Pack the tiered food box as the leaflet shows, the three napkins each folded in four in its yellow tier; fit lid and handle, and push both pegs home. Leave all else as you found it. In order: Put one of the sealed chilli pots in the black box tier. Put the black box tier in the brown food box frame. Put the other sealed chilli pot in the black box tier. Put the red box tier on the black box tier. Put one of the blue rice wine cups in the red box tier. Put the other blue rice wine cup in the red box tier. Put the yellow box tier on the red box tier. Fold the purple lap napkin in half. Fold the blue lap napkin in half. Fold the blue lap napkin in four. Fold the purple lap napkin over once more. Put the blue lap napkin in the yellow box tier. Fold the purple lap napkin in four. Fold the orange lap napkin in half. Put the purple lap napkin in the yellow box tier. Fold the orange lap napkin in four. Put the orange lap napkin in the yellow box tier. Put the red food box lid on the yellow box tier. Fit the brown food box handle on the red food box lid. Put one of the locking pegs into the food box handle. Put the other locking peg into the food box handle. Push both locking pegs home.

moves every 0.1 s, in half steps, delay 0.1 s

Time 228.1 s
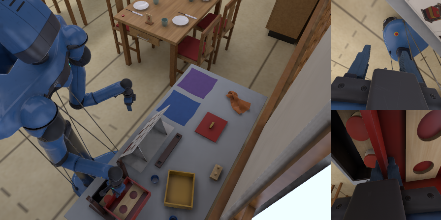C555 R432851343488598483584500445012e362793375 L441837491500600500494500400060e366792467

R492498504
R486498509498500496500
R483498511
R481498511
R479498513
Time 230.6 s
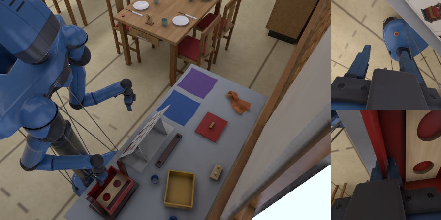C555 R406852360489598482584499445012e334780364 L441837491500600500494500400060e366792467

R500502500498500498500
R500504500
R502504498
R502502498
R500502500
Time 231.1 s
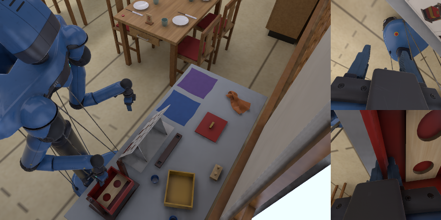C555 R406854360490598482584499445012e334780364 L441837491500600500494500400060e366792467

R500504500
R500504500
R500504500
R500504500
R502504500
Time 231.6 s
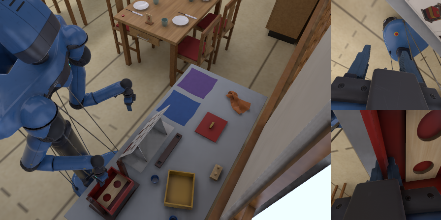C555 R406855360490598482584499445012e334780364 L441837491500600500494500400060e366792467

R500498500
hold
hold
hold
hold
hold
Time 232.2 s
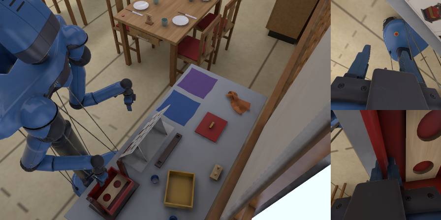C555 R406855360490598482584499445012e334780364 L441837491500600500494500400060e366792467

R502500500500500500522
hold
hold
hold
hold
hold
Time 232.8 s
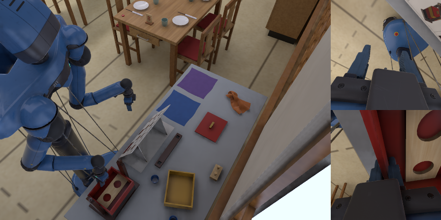C555 R406855360489598482584499445029e334780364 L441837491500600500494500400060e366792467

hold
hold
R500488498
R502476498
R502466500
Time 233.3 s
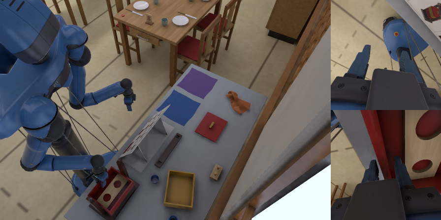C555 R406853360490598482584499445034e334780364 L441837491500600500494500400060e366792467

R504460498
R508454494500504500500
R516450491500508500504
R537460480500516498500
R556472469500524496509
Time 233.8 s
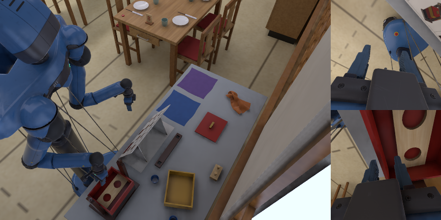C555 R409841358489598483581498442034e334780367 L441837491500600500494500400060e366792467

R568482462500530494500
R572488460500532494513
R572492460502532492500
R568496464503530488503
R564498468503528486500
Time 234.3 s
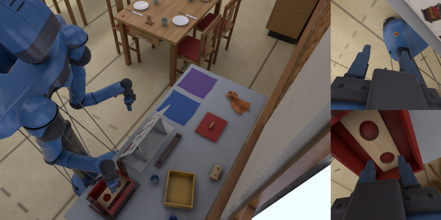C555 R430838346493599487558494419050e358791377 L441837491500600500494500400060e366792467

R561500475505528484503
R559504477507528484500
R559504477507526482503
R561504477507526482500
R561504475509526481503
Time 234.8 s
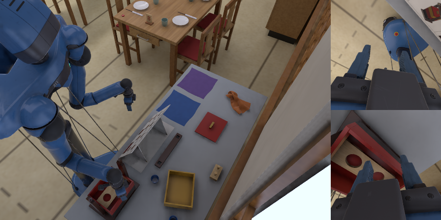C555 R445838340505600493536492407056e369794376 L441837491500600500494500400060e366792467

R559504475509526481500
R559504475507526482503
R559504475507528482500
R559504477507528482503
R563506475507526482500
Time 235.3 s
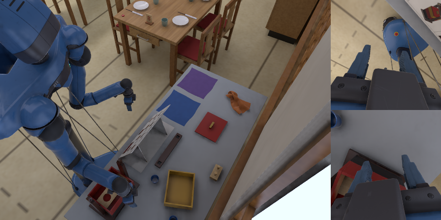C555 R463840332522597498507496400065e381796371 L441837491500600500494500400060e366792467

R567510472507524484500
R567518472505520486500
R565526474501514488500
R559530479500508492500
R555530481500506494503
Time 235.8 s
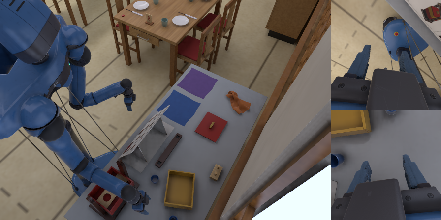C555 R481846324533594497490500400065e392796365 L441837491500600500494500400060e366792467

R555530481500506494500
R553530481500506494500
R553532481498504494500
R553532481498504496500
R555530479500506496500
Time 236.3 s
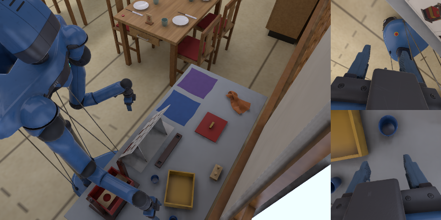C555 R494854319537593494485500401068e401794360 L441837491500600500494500400060e366792467

R553530481500506494500
R549528483498504494500
R543524486498504496500
R535518488500504496500
R526514491
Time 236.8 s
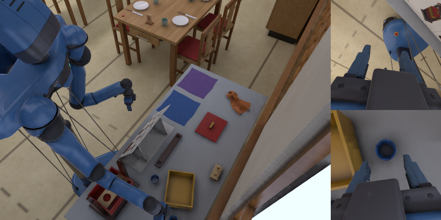C555 R508862314540591492480500402068e414791354 L441837491500600500494500400060e366792467

R512506493
R502500498
hold
hold
R502506500
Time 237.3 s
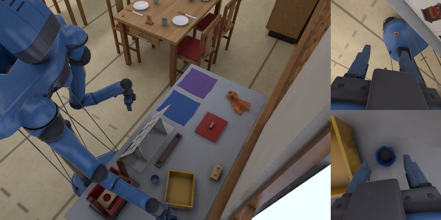C555 R511863313541591492480500402068e417789352 L441837491500600500494500400060e366792467

R506514500
R508520500
R510522499500500500497
R510526499
R512528497
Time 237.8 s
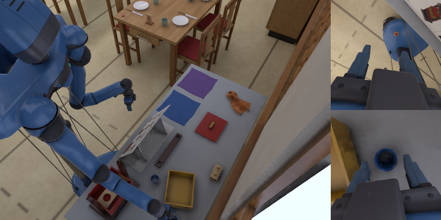C555 R513868313541591492480500402068e421787351 L441837491500600500494500400060e366792467

R510528499
R510524499
R508518500
R506512500
R502506500
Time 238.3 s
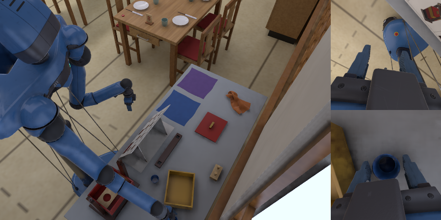C555 R516875312541591492480500402065e428783348 L441837491500600500494500400060e366792467

hold
hold
R500498500500500498497
hold
R500500500
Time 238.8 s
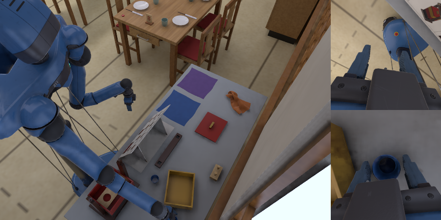C555 R515875312542590492480500402065e428783348 L441837491500600500494500400060e366792467

hold
hold
R500500500500500500497
hold
R500498500500500500497
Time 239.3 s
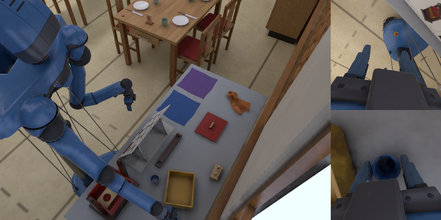C555 R516876312542590492480500402059e428783348 L441837491500600500494500400060e366792467

hold
R500500500500500500497
hold
R500500500500500500497
hold
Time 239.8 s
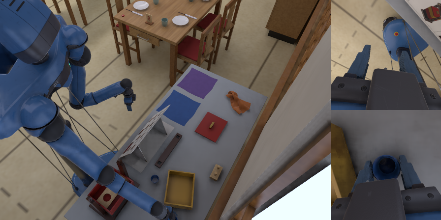C555 R516875312542590492480500402052e428783348 L441837491500600500494500400060e366792467

R498500500500500500497
hold
hold
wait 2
R500488500
R502476500
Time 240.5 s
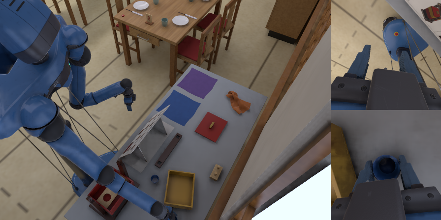C555 R515875312542590492480500402051e428783348 L441837491500600500494500400060e366792467

R502466500
R498456502
R490450505500502500500
R480446505
R458444510500504500500
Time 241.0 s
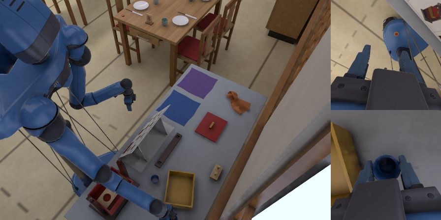C555 R514864313542590491479500402051e419788352 L441837491500600500494500400060e366792467

R441446515500506500500
R433448520500506500500
R431448520500506500500
R431450518500506502500
R431450518500506502500
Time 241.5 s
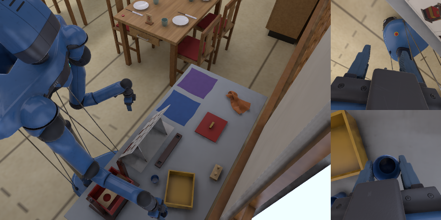C555 R499850317541590489475500403051e404794359 L441837491500600500494500400060e366792467

R431450518500506500500
R431450518500508500500
R427458520500514500500
R425468520500520502500
R429480520500526502500
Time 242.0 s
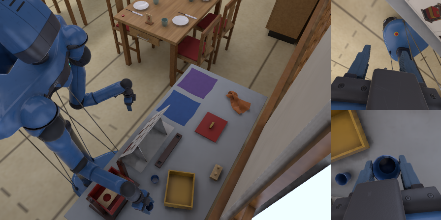C555 R478836323540591485465500406051e383796370 L441837491500600500494500400060e366792467

R435492520500532500500
R437500517500534500500
R437500517500534500500
R437500517500534500500
R437500517500532500500
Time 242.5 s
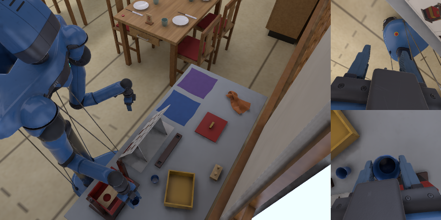C555 R459834329533591474438500422051e366794377 L441837491500600500494500400060e366792467

R437500519500532500500
R437500519500534500500
R437500519500534500500
R437500517500532502500
R437500517500532502500
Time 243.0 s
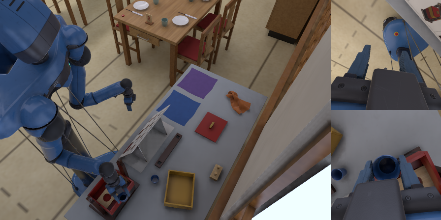C555 R442834335523591464416500445051e351789378 L441837491500600500494500400060e366792467

R437500515500534500500
R437502511500532500500
R436504507502530500500
R440510503500528500500
R448518503500524500500
